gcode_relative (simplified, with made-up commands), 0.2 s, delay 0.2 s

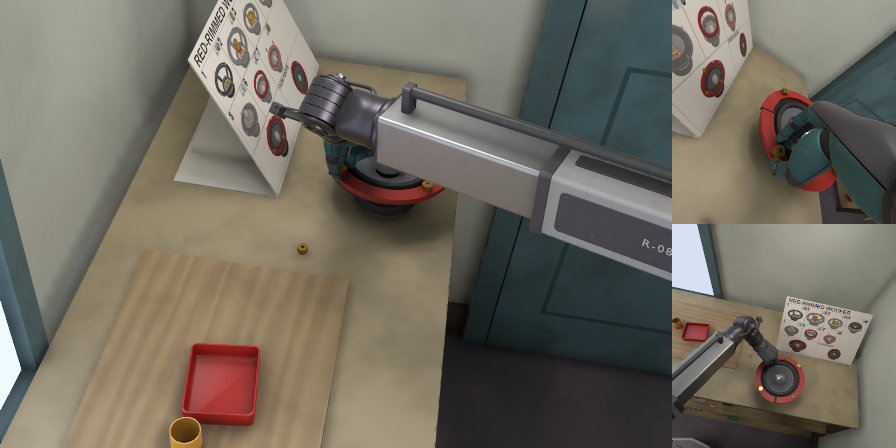R 732 -239 117, 0 0 -100, -9 -100 0, 22, tips 15 29 122, 24 66 123, 6 66 122, -8 31 78, -18 32 70. Base. Camera 383 819 1059, 23 -68 -70, -92 -37 7

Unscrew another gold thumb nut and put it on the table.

G91 G1 X0.2 Y-0.1 Z-0.8 A-0.1 B-0.1 C-22.8 S22.1
